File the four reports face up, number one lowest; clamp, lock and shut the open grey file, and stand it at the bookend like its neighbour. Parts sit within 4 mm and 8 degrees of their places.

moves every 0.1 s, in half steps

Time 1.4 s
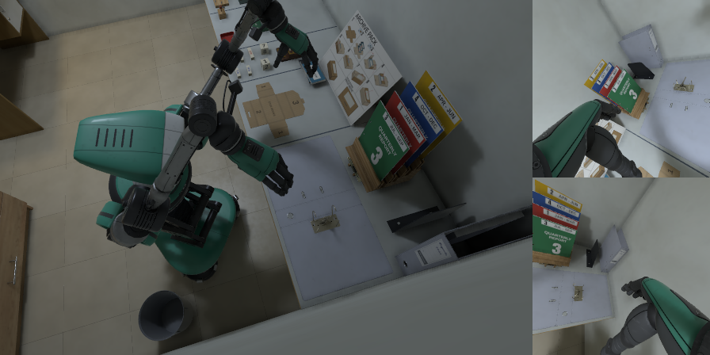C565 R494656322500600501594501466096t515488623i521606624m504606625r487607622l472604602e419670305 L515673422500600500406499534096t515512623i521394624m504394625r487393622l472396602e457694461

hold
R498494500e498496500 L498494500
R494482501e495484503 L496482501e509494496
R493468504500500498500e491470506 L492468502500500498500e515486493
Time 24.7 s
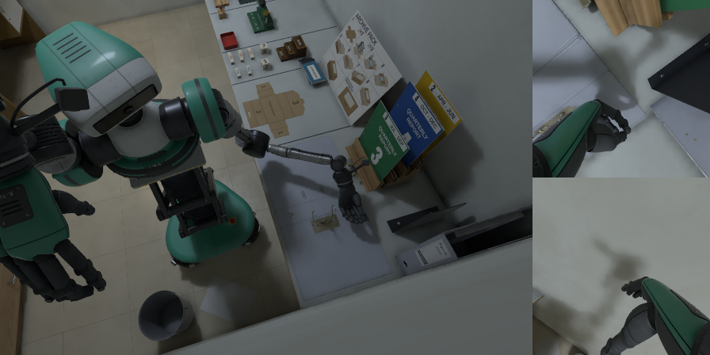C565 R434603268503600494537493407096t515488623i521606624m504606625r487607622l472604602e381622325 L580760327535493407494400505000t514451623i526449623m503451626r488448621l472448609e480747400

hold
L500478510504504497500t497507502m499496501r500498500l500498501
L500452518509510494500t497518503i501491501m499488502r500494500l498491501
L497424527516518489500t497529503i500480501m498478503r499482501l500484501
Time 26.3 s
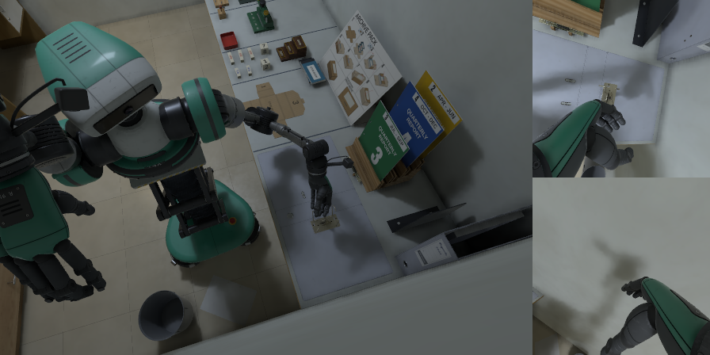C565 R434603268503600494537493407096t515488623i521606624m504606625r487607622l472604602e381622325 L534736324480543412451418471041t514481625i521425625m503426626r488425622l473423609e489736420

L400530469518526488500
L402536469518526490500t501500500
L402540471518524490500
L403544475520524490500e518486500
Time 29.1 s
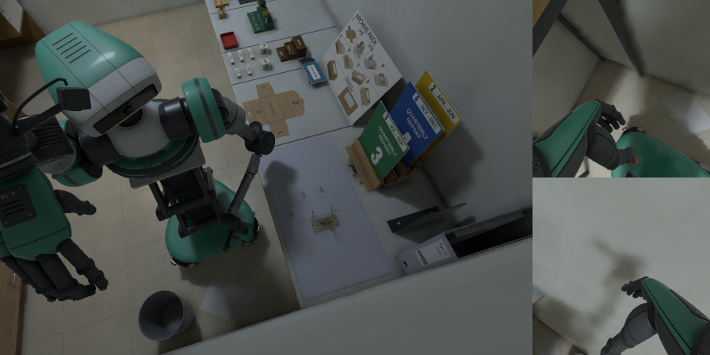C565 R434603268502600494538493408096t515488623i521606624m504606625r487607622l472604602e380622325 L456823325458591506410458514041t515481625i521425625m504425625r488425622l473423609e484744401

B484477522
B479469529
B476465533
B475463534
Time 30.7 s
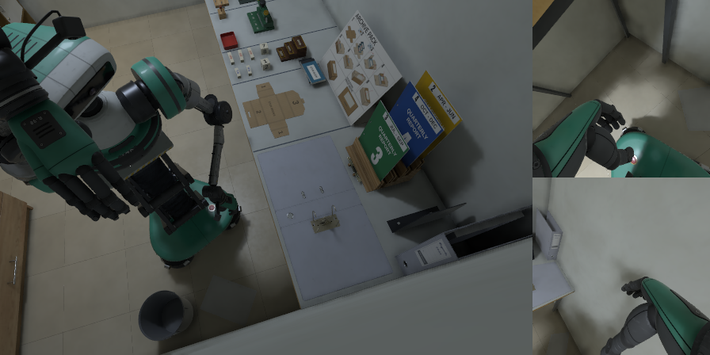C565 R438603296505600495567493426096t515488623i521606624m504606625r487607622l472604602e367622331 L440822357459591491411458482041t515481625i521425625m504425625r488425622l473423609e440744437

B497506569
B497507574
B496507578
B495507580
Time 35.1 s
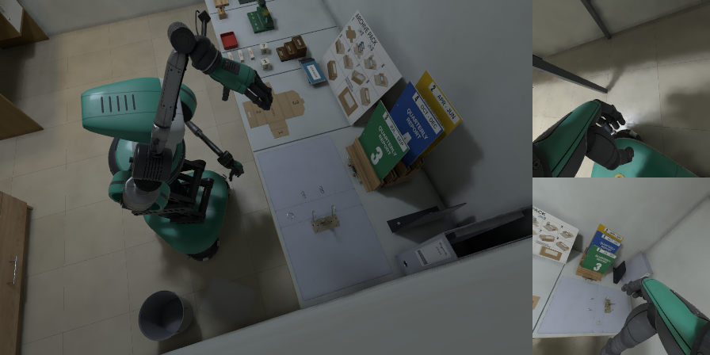C565 R482653376506600499599494487096t515488623i521606624m504606625r487607622l472604602e417669338 L441872424473591467444458429041t515481625i521425625m504425625r488425622l473423609e378797478

R506548499500500502500e529560504 L500542500e493548493
R524564497501500506500e537566501 L500542500e493548493
R540578494502500508500e542568496 L500542500e492546491
R547584492500500510500e542568496 L502540498498500500500e490546490
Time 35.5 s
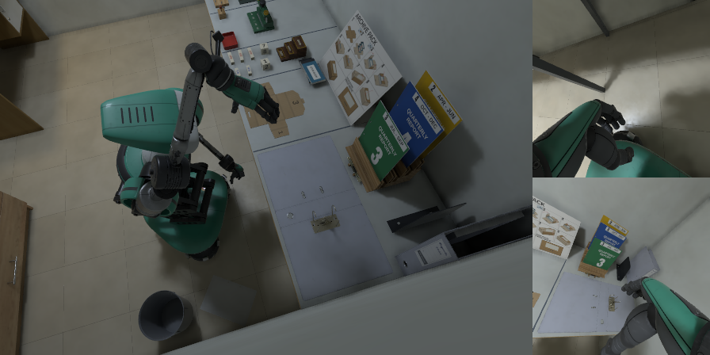C565 R487668375502600500599498487096t515488623i521606624m504606625r487607622l472604602e425683338 L441881424473591467444458429041t515481625i521425625m504425625r488425622l473423609e377807477

R545582493500500510500e538566498 L500538498e490544490
R546584495502500510500e538566498 L500536500e490544490
R548586494502500510500e540570498 L500538500e487546486
R544580493502500510500e536566505 L504532499e487544484
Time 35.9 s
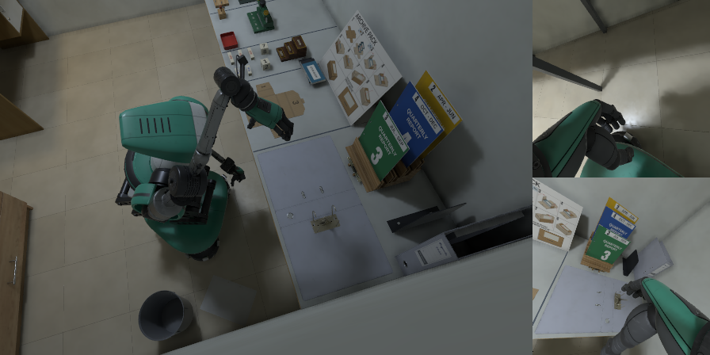C565 R497686374494600501599506487096t515488623i521606624m504606625r487607622l472604602e433697337 L441889424473590467444457429041t515481625i521425625m504425625r488425622l473423609e374816474

R534562495502500508500e526558515 L504524499500500498500e485540485
R520540498e517540513 L502514498e484528481
R508520500e509520502 L502506500500500498500e484512481
Re504504497 Le491500486
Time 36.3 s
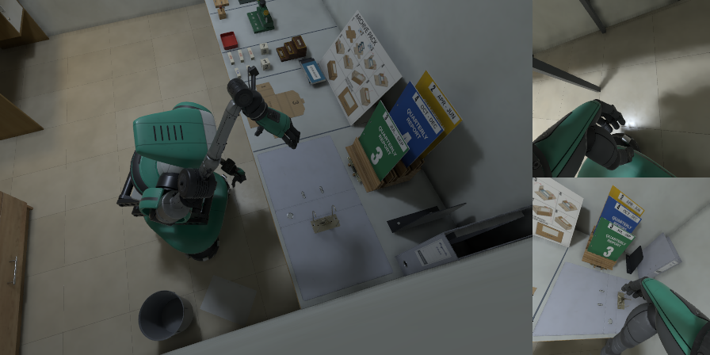C565 R501694373492600502599508487096t515488623i521606624m504606625r487607622l472604602e437706339 L442891424474590466444457429041t515481625i521425625m504425625r488425622l473423609e371823470

hold
hold
hold
R503502495
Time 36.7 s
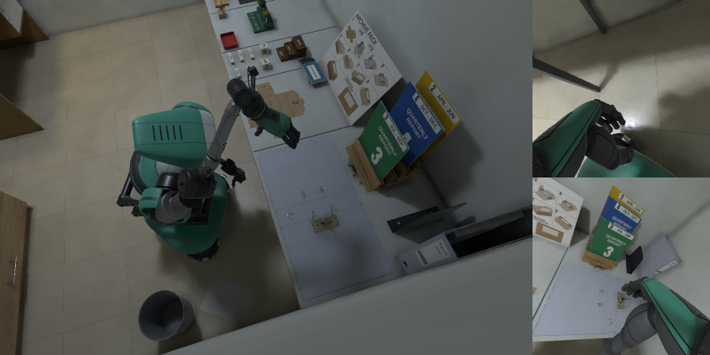C565 R501694373492600502599508487096t515488623i521606624m504606625r487607622l472604602e437706339 L442891424474590466444457429041t515481625i521425625m504425625r488425622l473423609e370822470

R510502478506504499500
R519502453514508497500 L500500500
R531504424523514493500
R540504404529518490500
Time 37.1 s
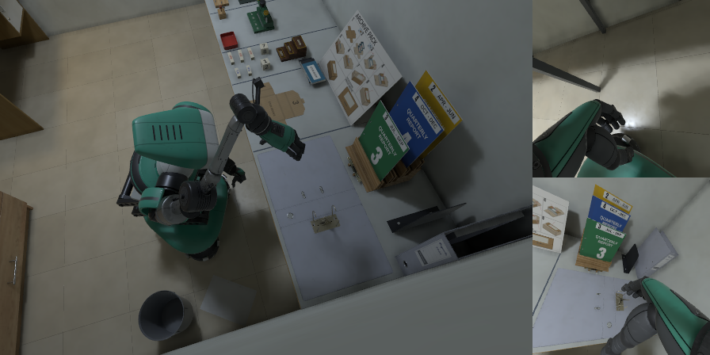C565 R506694362496599514598506480096t515488623i521606624m504606625r487607622l472604602e439708329 L442891424474590466444457429041t515481625i521425625m504425625r488425622l473423609e371823470

R542506394531520490500
R538508394531518492500
R531518394531518492500
R525528393531520492500
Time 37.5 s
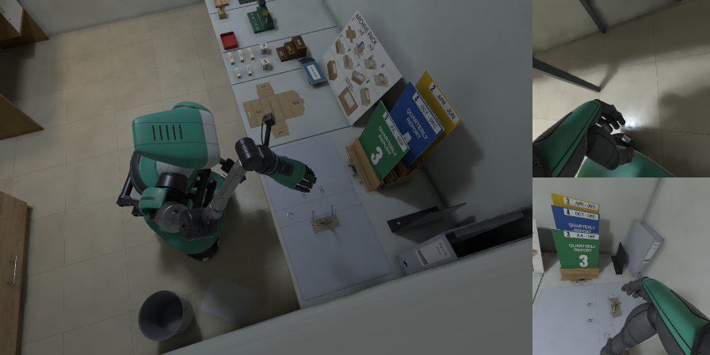C565 R514697340506593536594506468096t515488623i521606624m504606625r487607622l472604602e440715310 L442891424474590466444457429041t515481625i521425625m504425625r488425622l473423609e371823470

R518534390531520494500
R515536393531520494500
R507544396532518496500
R498554400534518495500
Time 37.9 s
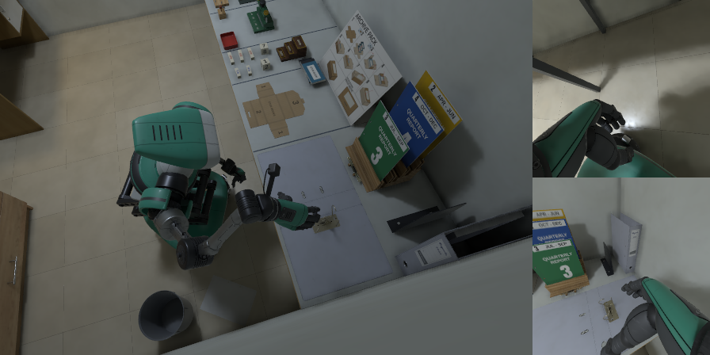C565 R516704320516583553590510457096t515488623i521606624m504606625r487607622l472604602e436728290 L442891424474590466444457429041t515481625i521425625m504425625r488425622l473423609e371823470

R490560402534516497500
R485562405534516497500
R475566417535516499500
R463570428535514499500
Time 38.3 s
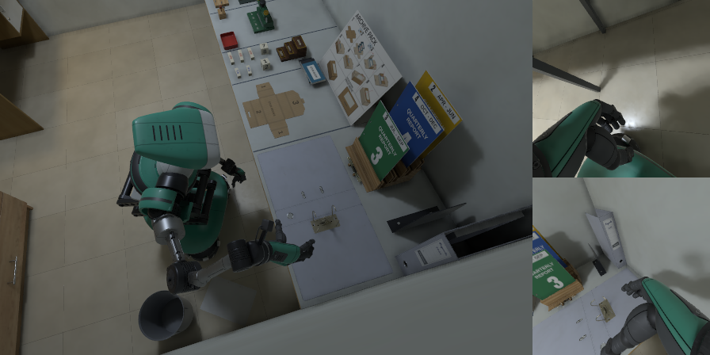C565 R512718300527565572584521450096t515488623i521606624m504606625r487607622l472604602e425744274 L442891424474590467444457429041t515481625i521425625m504425625r488425622l473423609e371823470

R457570437535512499500
R452570445535512501500
R447568460537510503500
R441564473537508503500
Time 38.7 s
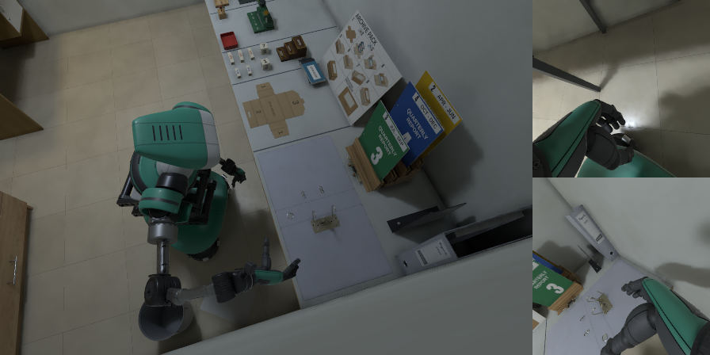C565 R502732290533544584579535450096t515488623i521606624m504606625r487607622l472604602e404757265 L442891424474590467444457429041t515481625i521425625m504425625r488425622l473423609e371823470

R440558486537508503500
R442554494537508503500
R443550501536506505500
R447544509536506505500e408500517
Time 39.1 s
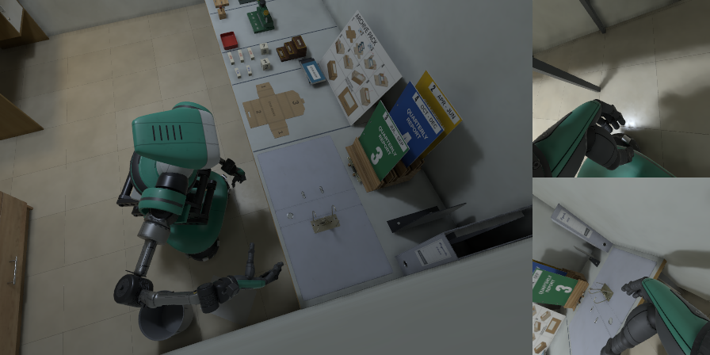C565 R489742289538521590575550457096t515488623i521606624m504606625r487607622l472604602e378759265 L442891424474590467444457429041t515481625i521425625m504425625r488425622l473423609e371823470

R454538514536508507500
R460532516536508507500
R467528519534510507500
R473526518535510509500
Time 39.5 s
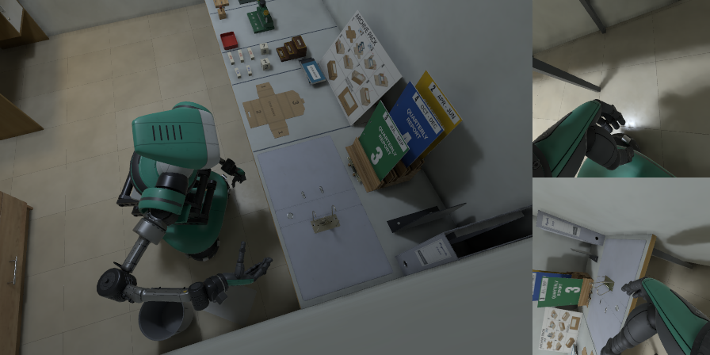C565 R482748293545498589570563466096t515488623i521606624m504606625r487607622l472604602e363759270 L442891424474590467444457429041t515481625i521425625m504425625r488425622l473423609e371823470

R481526516535512509500
R488526513533514512500
R492524510533514512500
R495526507531514512500
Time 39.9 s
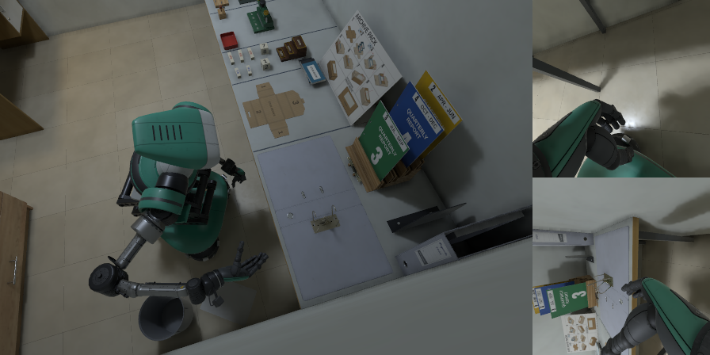C565 R480753295555480581561576477096t515488623i521606624m504606625r487607622l472604602e355759274 L442891424474590467444457429041t515481625i521425625m504425625r488425622l473423609e371823470

R501528504531516514500
R504530501531516514500
R505534497529518514500
R509538492528520517500
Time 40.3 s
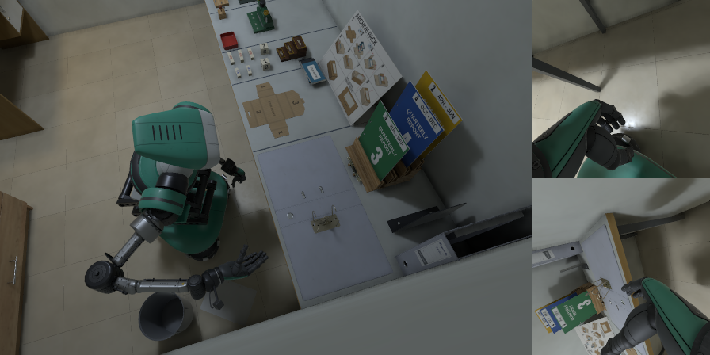C565 R481760294567469567551586488096t515488623i521606624m504606625r487607622l472604602e352758276 L442891424474590467444457429041t515481625i521425625m504425625r488425622l473423609e371823470

R512538489528520517500
R510536490526518515500
R507524493516512509500
hold
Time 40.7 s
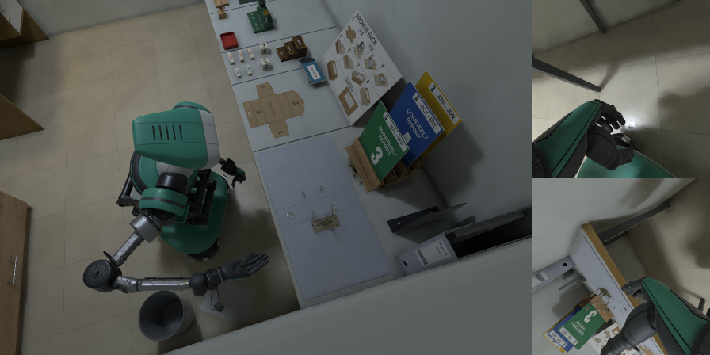C565 R483766292577466555542591497096t515488623i521606624m504606625r487607622l472604602e351756276 L442891424474590467444457429041t515481625i521425625m504425625r488425622l473423609e371823470

hold
hold
hold
R505522493510508508500
R509546484520518516500
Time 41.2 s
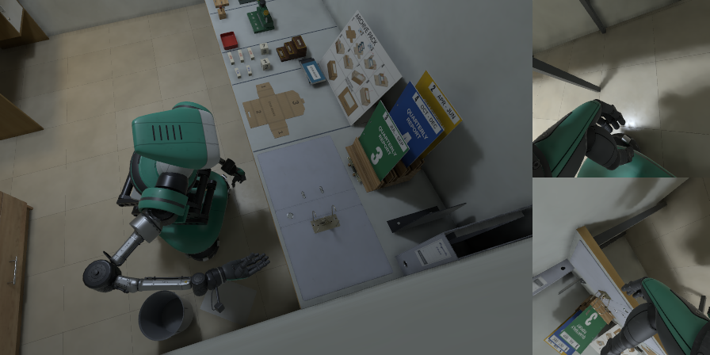C565 R484769291580467550539592500096t515488623i521606624m504606625r487607622l472604602e351755276 L442891424474590467444457429041t515481625i521425625m504425625r488425622l473423609e371822470

R510558480524522520500
R510558478524522520500
R510560480524522520500
R508562478524522520500
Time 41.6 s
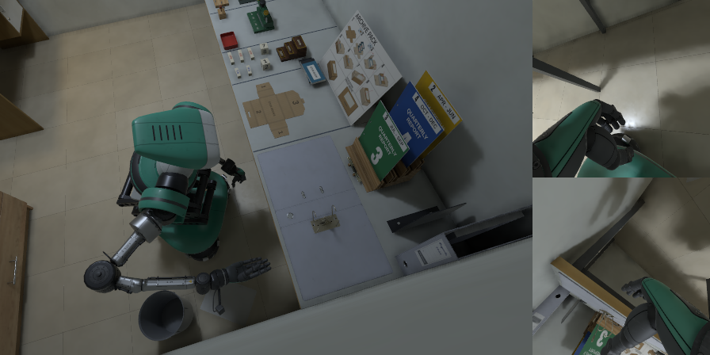C565 R487782285591472530526596511096t515488623i521606624m504606625r487607622l472604602e354751275 L442891424474590467444457429041t515481625i521425625m504425625r488425622l473423609e371822470

R504568479522524520500
R500574478521524522500
R498578478521524522500
R495580476521524522500
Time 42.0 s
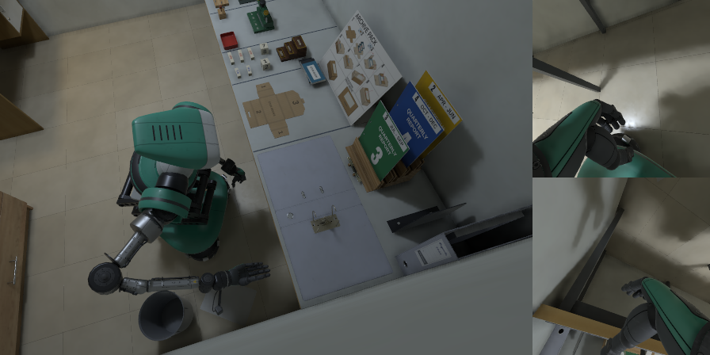C565 R487799280598483510514596523096t515488623i521606624m504606625r487607622l472604602e358748273 L442891424474590467444457429041t515481625i521425625m504425625r488425622l473423609e371822470

R496582478519524523500
R494582479519524523500
R488586482519526523500
R480590482517526523500
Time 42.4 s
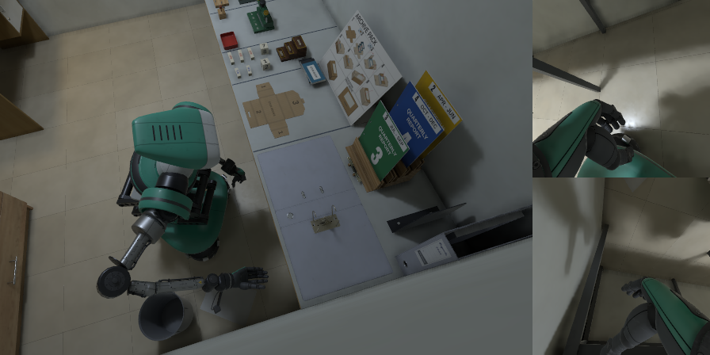C565 R485818275599499490504594535096t515488623i521606624m504606625r487607622l472604602e366746270 L442891424474590467444457429041t515481625i521425625m504425625r488425622l473423609e371822470

R475594487517526523500
R471596490515526525500
R467598488515526525500
R467598488515526523500
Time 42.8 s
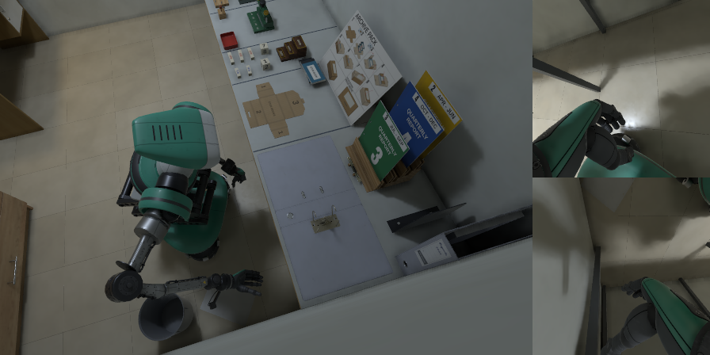C565 R478839271594518472496589546096t515488623i521606624m504606625r487607622l472604602e375748267 L442892424474590467444457429041t515481625i521425625m504425625r488425622l473423609e371822470

R465596491515526523500
R462596493513526524500
R453592499509524525500
R444588505507524523500
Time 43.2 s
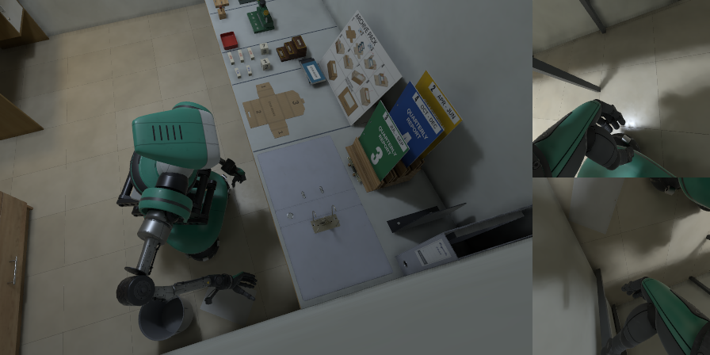C565 R468860270583537458490584554096t515488623i521606624m504606625r487607622l472604602e382754265 L442892424474590467444457429041t515481625i521425625m504425625r488425622l473423609e371823470

R440586508507524523500
R441586510507524523500
R443586510507522523500
R441586510507522523500
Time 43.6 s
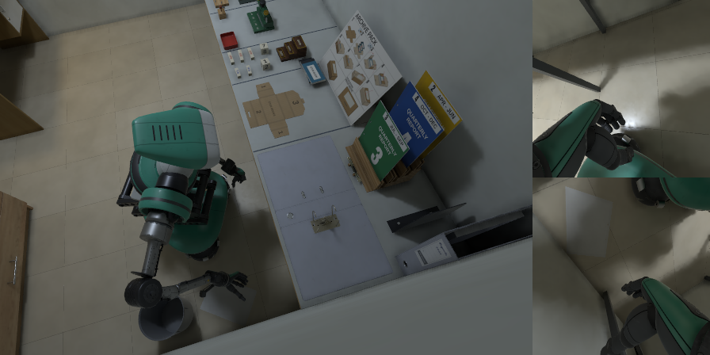C565 R455880271567552447487579560096t515488623i521606624m504606625r487607622l472604602e385764264 L442892424474590467444457429041t515481625i521425625m504425625r488425622l473423609e371823470

R437584511504522522500
R432578516504522522500
R427570521502522522500
R422566526500520520500
